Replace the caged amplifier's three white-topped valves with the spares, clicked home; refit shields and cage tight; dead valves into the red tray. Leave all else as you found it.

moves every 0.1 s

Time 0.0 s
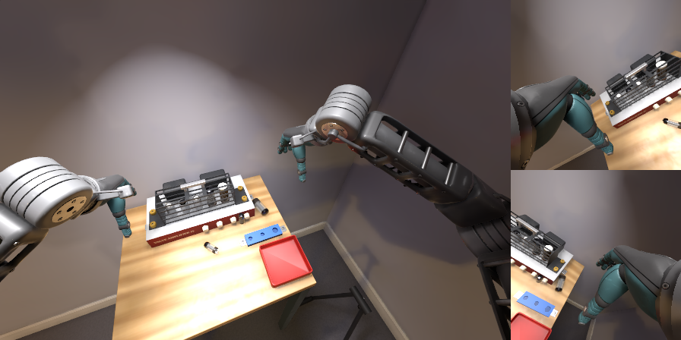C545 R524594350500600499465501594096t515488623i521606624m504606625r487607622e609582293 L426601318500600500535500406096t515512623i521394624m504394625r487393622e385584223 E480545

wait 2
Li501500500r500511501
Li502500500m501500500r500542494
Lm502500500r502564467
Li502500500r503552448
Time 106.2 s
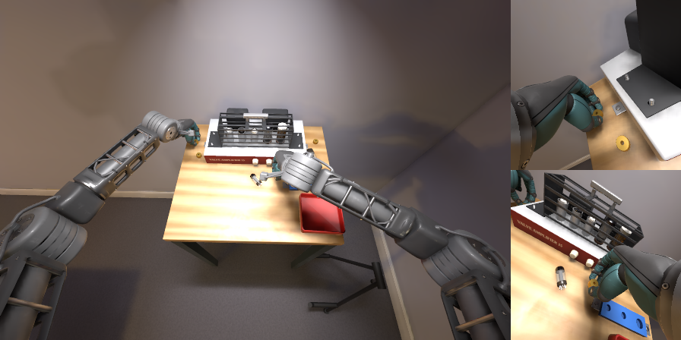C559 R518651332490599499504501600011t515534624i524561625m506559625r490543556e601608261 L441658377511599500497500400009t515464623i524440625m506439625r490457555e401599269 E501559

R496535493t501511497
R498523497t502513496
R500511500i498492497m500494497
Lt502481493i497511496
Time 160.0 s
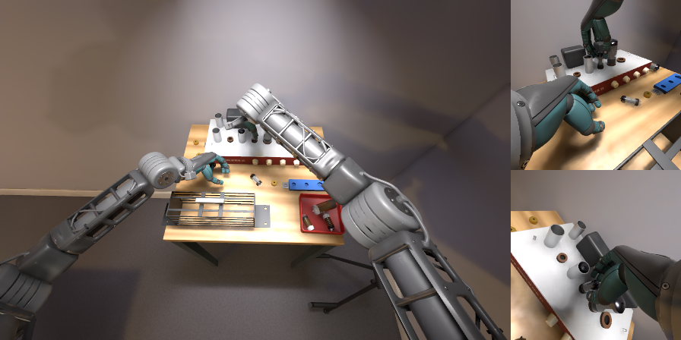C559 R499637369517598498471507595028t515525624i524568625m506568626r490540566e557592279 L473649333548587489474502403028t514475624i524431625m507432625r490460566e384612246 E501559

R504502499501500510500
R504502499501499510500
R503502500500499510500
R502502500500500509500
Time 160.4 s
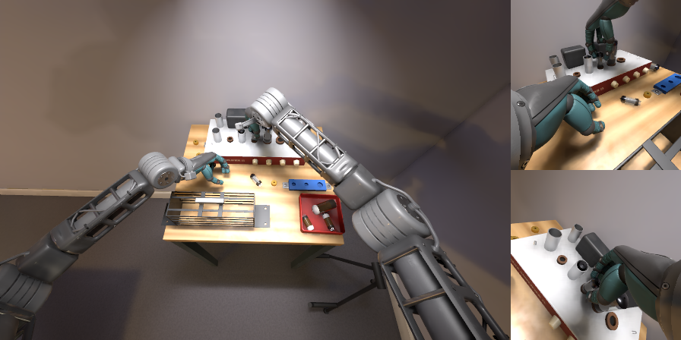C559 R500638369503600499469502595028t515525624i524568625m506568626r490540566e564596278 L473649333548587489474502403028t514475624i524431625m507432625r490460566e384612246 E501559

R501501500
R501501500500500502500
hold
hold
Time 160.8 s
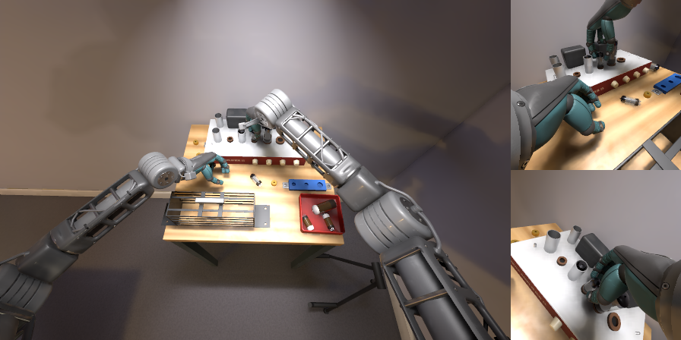C559 R500639369500600499469501595028t515525624i524568625m506568626r490540566e566598277 L473649333548587489474502403028t514475624i524431625m507432625r490460566e384612246 E501559

hold
Rt500505500i500496500m500494500
hold
Rt500505500i500496500m500494500
Rt500505500i500496500m500496499
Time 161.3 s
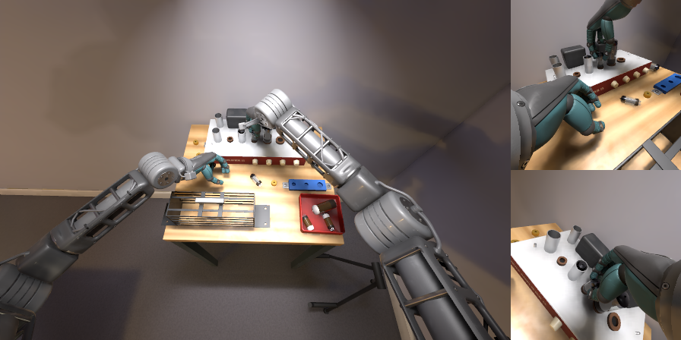C559 R500639369500600499469501595018t515530624i524564625m506562626r490540566e566598277 L473649333548587489474502403028t514475624i524431625m507432625r490460566e384612246 E501559

Ri500496500
Rt500505498i499498499m500496498
Rt501516494i499494497m499491496r500500497
Rt502525490i498490496m499488494
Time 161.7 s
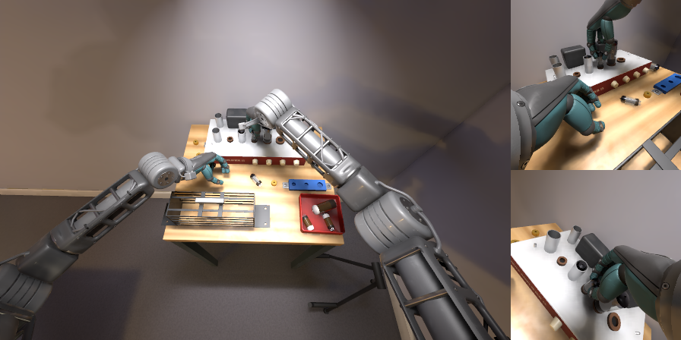C559 R500638369500600499469501595014t516533624i524562624m506560625r490540565e566598277 L473649333548587489474502403028t514475624i524431625m507432625r490460566e384612246 E501559

Rm499488495r500500497
Rt502525490i498488496m500487494r500500497
R500499500i498487496m500486494r500500497
Rt501523491m500487494r500500497
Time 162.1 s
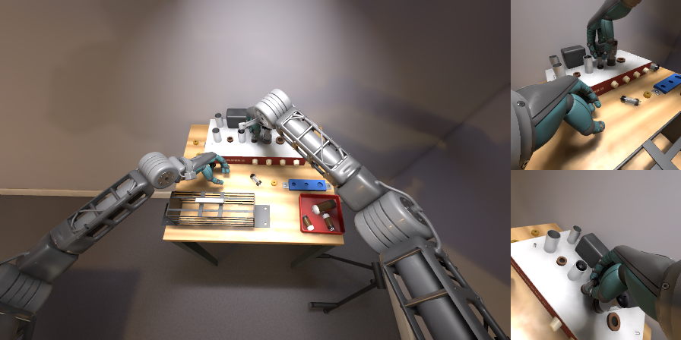C559 R500638369500600499469501595013t516534623i524562625m507560625r490540561e566598277 L473649333548587489474502403028t514475624i524431625m507432625r490460566e384612246 E501559

R499500500t501522491i498488496r500500497
Rt501520493i498489497m499488495
Rt501518493i499491497m499489495r500501497
Rt500517494m499490496
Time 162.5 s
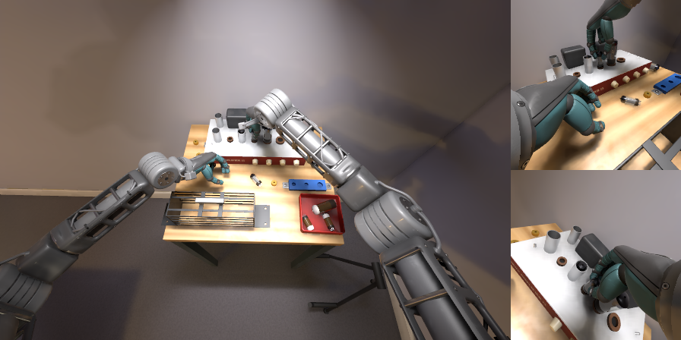C559 R500638369500600499469501595013t516533624i524562625m506560625r490541557e566598277 L473649333548587489474502403028t514475624i524431625m507432625r490460566e384612246 E501559

R500500500t500519493i498490496m499489495
R500501500t501526489i498487495m499486493r500501499
R500503500t502527489i498486495m499485493r500502499
R500506500t502528488i498485495m500484493
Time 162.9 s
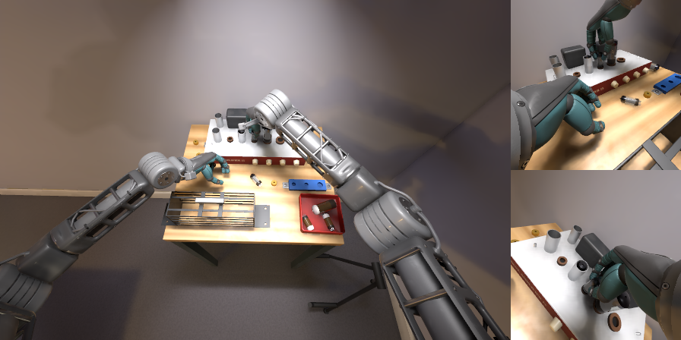C559 R500639369500600499469501595012t516534623i524561625m505559625r490543556e566598277 L473649333548587489474502403028t514475624i524431625m507432625r490460566e384612246 E501559

R500507500
R500510499t503532485i497484494m500483492
R500512499t504535483i496483493m498482490
R500513498t504537481i496482492m498480489
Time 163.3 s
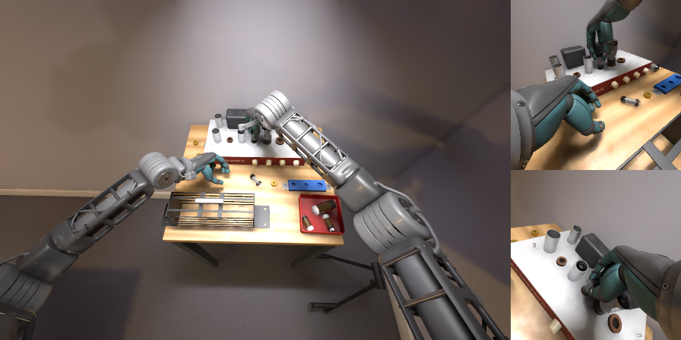C559 R499640369499600500469500595009t515534623i524561625m502556624r490543556e566598277 L473650333548587489474502403028t514475624i524431625m507432625r490460566e384612246 E501559

R501514498t505536482i497483493m500482490
Ri497481493m504487493
Rt505536481m502486492
Rt503536482i496482493m501487493
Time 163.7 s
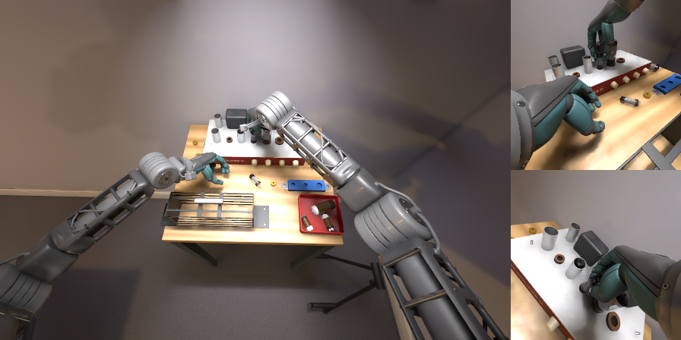C559 R501640370500600500469500595010t519533624i524562625m508554623r490543555e566599277 L473650333548587489474502403028t514475624i524431625m507432625r490460566e384612246 E501559

Rt501534483i497483493m497489494
Rt500531487i497486495m497492496
R494509496t500529488i497487495
R495506497t501527489m499494497
R495504497i498487495
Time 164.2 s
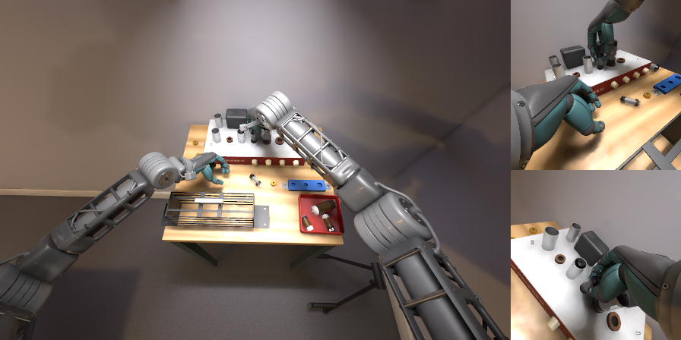C559 R501640370500600500470500595009t517533623i525562625m507553622r490543556e566599277 L473649333548587489474502403028t514475624i524431625m507432625r490460566e384612246 E501559

R495503497
R495501498t501526490
R495500498t501527489i497486495m499492496
R495499498
R495499498
R495498498
hold
hold
R495497499
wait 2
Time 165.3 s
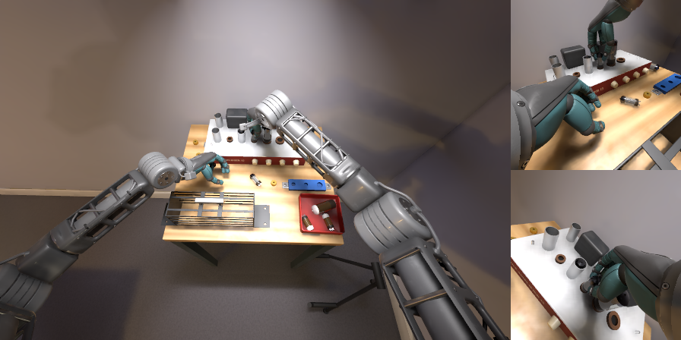C559 R501640369501600499470501595010t517534624i524563625m506554623r490543556e566598277 L473649333548587489474502403028t514475624i524431625m507432625r490460566e384612246 E501559

Rt501513496i499492498m500495498
Rt500499500i500499500m500499500
Rt500498500i500502500m500502500
Rt500496500i500504500m500504500
Rt500494500i500507500m500512501r500499502
Rt499493500m500514501r500499505
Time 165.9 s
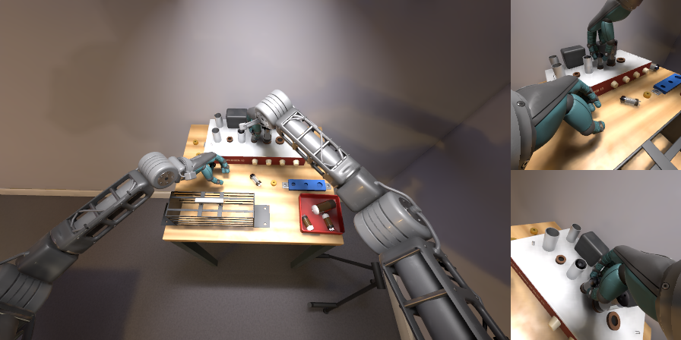C559 R500639369500600499470501595016t517531624i524566626m506557624r490543556e566598277 L473649333548587489474502403028t514475624i524431625m507432625r490460566e384612246 E501559

Rt499496500i499501500m500513501r500499505
Rm500506501r500499505
Rt499500501m500500501r500499505 L508498500501502502500
Ri500499500r500499504 L521496500504508506500
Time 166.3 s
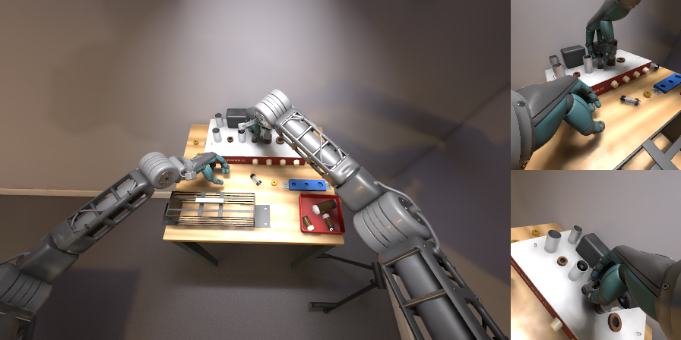C559 R499639369500600499469501595030t516525624i523569626m506571625r490541563e566598277 L474649333547588489473502404028t514475624i524431625m507432625r490460566e385612247 E501559

Rt499500500r500499503 L533492500506514510500
R501500500r500499502 L540489500508518513500
R501494500 L541488500509520514500
R500482500 L539490499509521515500
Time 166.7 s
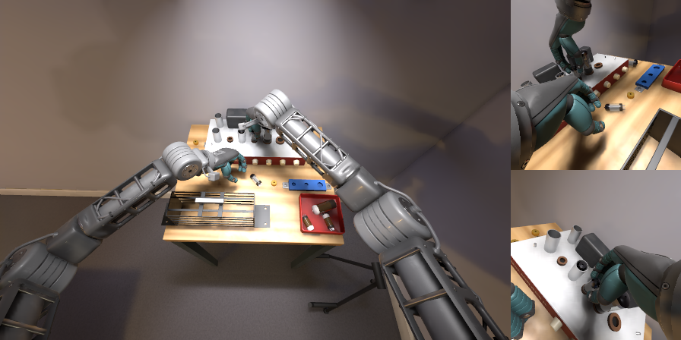C559 R500638369500600499469501595028t515525624i524568626m506569626r490540566e566598277 L489646333528595490450505413028t514475624i524431625m507432625r490460566e395611257 E501559

R503468499500502500500 L536494498509521515500
R509459498500506500500e510483505 L532498499509521515500
R520461496500511500500 L524506499508519513500
R532471493500515500500 L515513499506514509500
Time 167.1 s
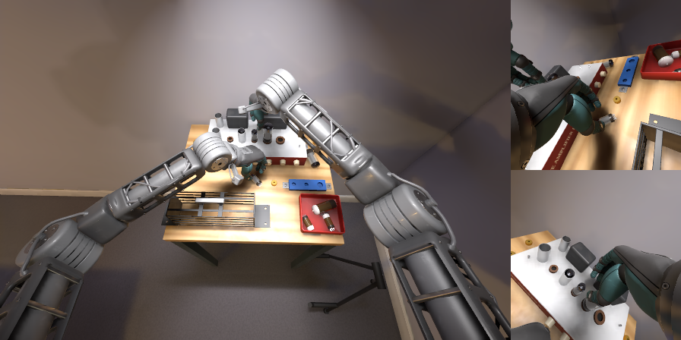C559 R504623368500600500477500597028t515525624i524568626m506569626r490540566e570592279 L501645333505600497426502433028t514475624i524431625m507432625r490460566e406608267 E501559

R539488491499516500500 L507514498504508505500
R542506491499515500500 L502508498
R538515492499512500500 L500502500
R530512494500509500500
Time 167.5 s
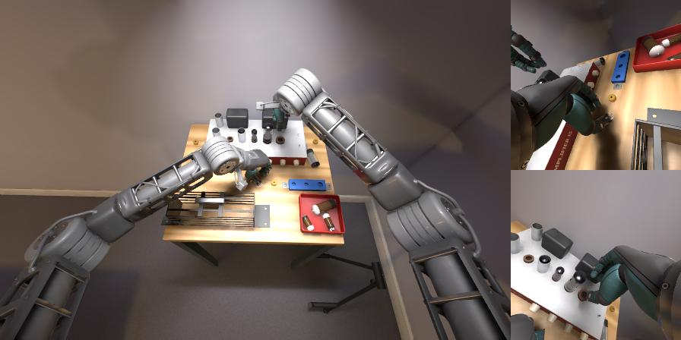C559 R520623365500600499499501600028t515525624i524568626m506569626r490540566e582595276 L503649333501600501421501438028t514475624i524431625m507432625r490460566e408608268 E501559

R519506496500505500500
R509503499
hold
hold
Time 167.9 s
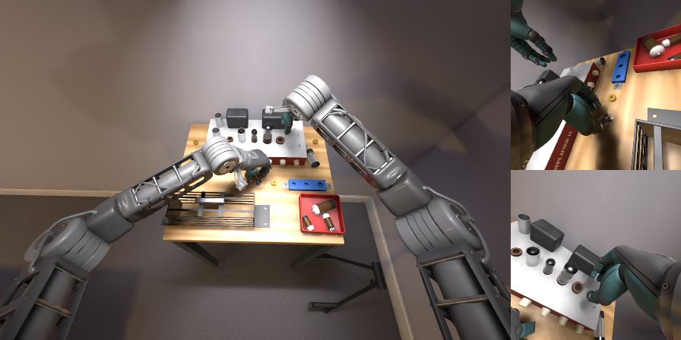C559 R526624364499600499503501600028t515525624i524568626m506569626r490540566e585597274 L503649333501600501421501438028t514475624i524431625m507432625r490460566e408608268 E501559

hold
hold
L500510500
L499520501499501501500
L500522500
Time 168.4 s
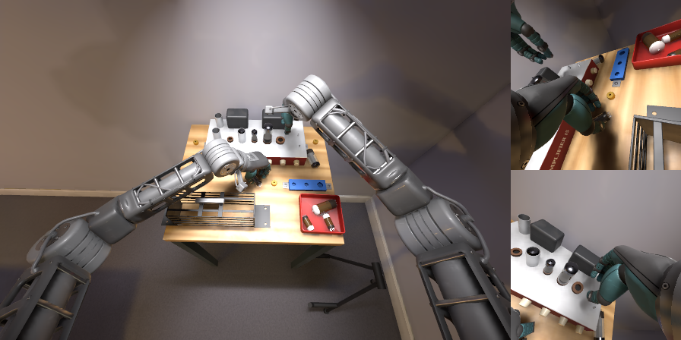C559 R526624364500600499503501600028t515525624i524568626m506569626r490540566e585597274 L502652333500600500421500438028t514475624i524431625m507432625r490460566e409610267 E501559

L501517500
L500510500
hold
hold
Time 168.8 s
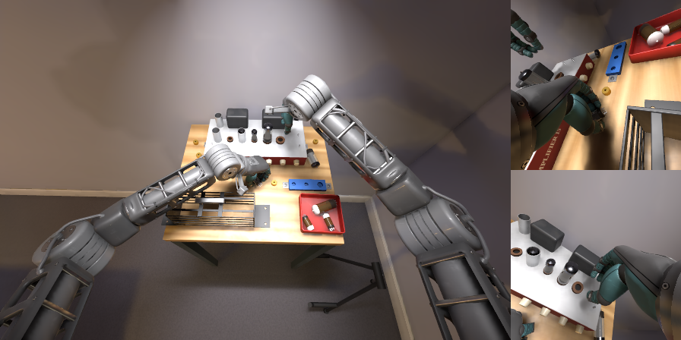C559 R526624364500600499503501600028t515525624i524568626m506569626r490540566e585597274 L503658333500600500421500439028t514475624i524431625m507432625r490460566e410611267 E501559

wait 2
Rt500498500i500501500m500501500 Lt501495500i500505500m500505500
hold
Rt500499500 Li500505500
Lt500496500i500504500m500504500
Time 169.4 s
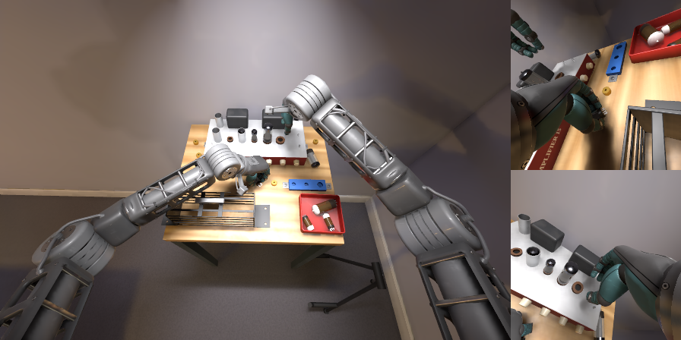C559 R526624364500600499503501600031t515524624i524569626m506570626r490540566e585597274 L503658333500600500421500439020t515471624i524436625m507436625r490460566e409611267 E501559

Lt501490497i499505498m499505498
Lt503475491i498512496m499511495r500500497
R494497497499499499500 L500493500501500500500t504466484i498516493m499515492
R483491491496496499500 L500479500503501501500t503470486i498515494m499514493r500500497
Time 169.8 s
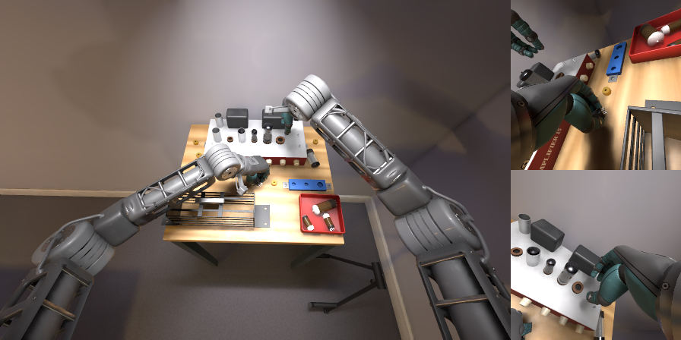C559 R525624364500600498503502600031t515524624i524569626m506570626r490540566e584597274 L503657333500600500421500439015t516468624i523438625m506438624r490460563e409611267 E501559

R471484487494492499500e484487509 L500469500508502505500t503471488i498516495m499514494r500500497e495486507
R463478484491489498500 L499469500516502510500t503472488i498515495e495484507
R459475483489487497500 L500474500522503513500t502474489i498514495m500513494r500500497
R457475481488485496500 L499479500524504515500t502477492i498512496m500511496r500499497
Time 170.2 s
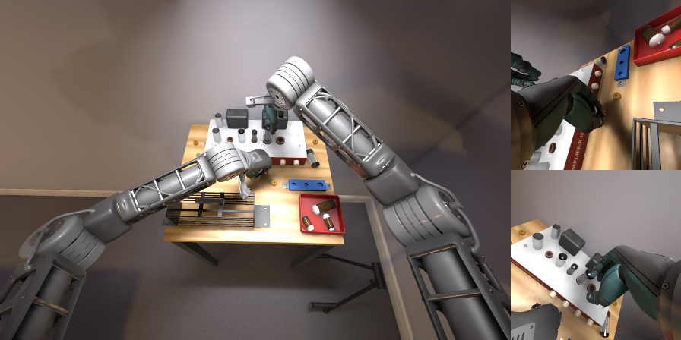C559 R511616357504599487488514598031t515524624i524569626m506570626r490540566e575590279 L502644334488597521419503442014t515468624i524438625m506438624r490460560e407606269 E501559

R458478480487483496500 L497481501524504515500t501481493i498510496m500509496
R459482479485481496500 L497482502524504515500t501483494i499509497m499508497r500499498
R468493481487483497500 L497483502524504515500t501485495i499508497m499507497r500499498
R482507484490488498500 L497483503524505515500i499508498
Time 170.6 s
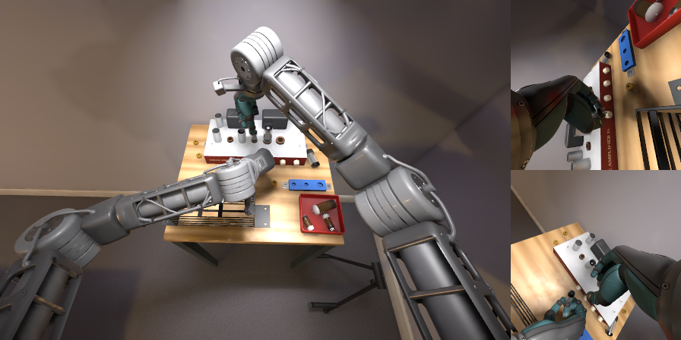C559 R494608348515594470465533588031t515524624i524569626m506570626r490540566e559581281 L500636336470579554415504448015t515468624i524438625m506438625r490458557e407603270 E501559

R495514490494494498500 L496482503524505515500t501484495r500499499
R500509496 L495481504524504515500t501482494i499509497m500508496r500499499
R500502499500499500500 L495481505522503513500t501481494
R500500500 L496482505518503510500e497493502
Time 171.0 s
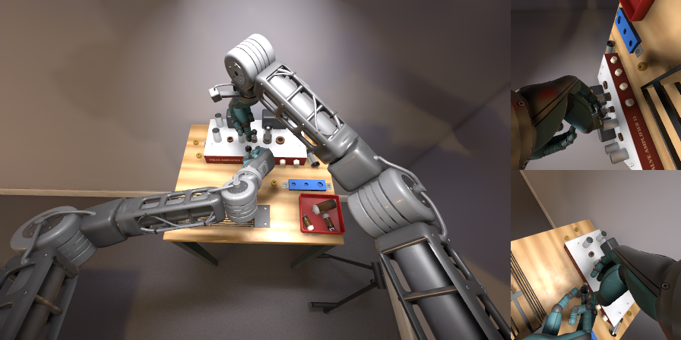C559 R493612345518592466461539584031t515524624i524569626m506570626r490540566e557582281 L498627338461549578411503454015t515469624i524438625m507438624r490457556e406602271 E501559

L497487504512502507500t502480493m499509497
L498493502i498509497
hold
L500500500500500500500
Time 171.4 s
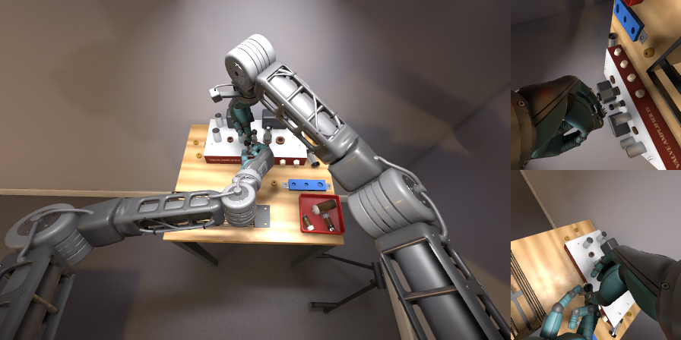C559 R493612345518592466461538584031t515524624i524569626m506570626r490540566e557583281 L497623339460538583410502456015t515468624i523438625m506438625r490457556e406600271 E501559

hold
hold
R502508497501501501500
R504516493502501503500 Lt502481493
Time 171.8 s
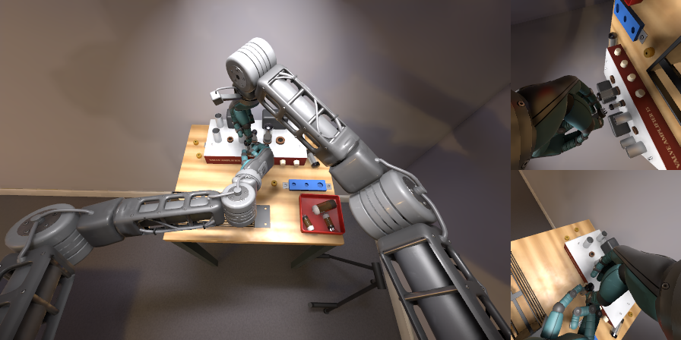C559 R494614344517593467461537584031t515524624i524569626m506570626r490540566e559584281 L497623340460537584410502456015t515468624i523438625m506438625r490457556e406600271 E501559

R505518493
R503514495
R501508498
hold
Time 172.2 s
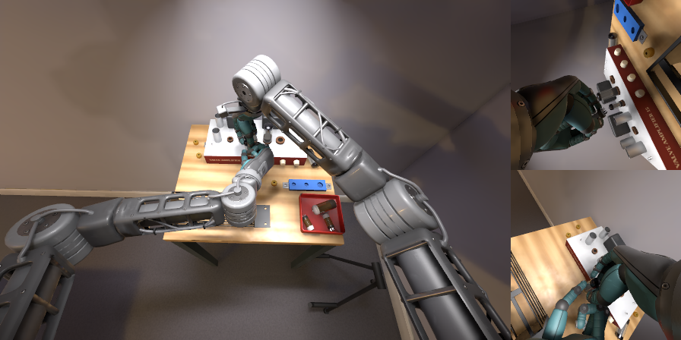C559 R495619342515593468460536585031t515524624i524569626m506570626r490540566e563589280 L497623340460537583410502456015t515468624i523438625m506438625r490457556e406600271 E501559

hold
Rt500506500i500494500m500494500
Rt500510500
Rt500504500i500494500m500494500
Rt500504500i500495500m500494500
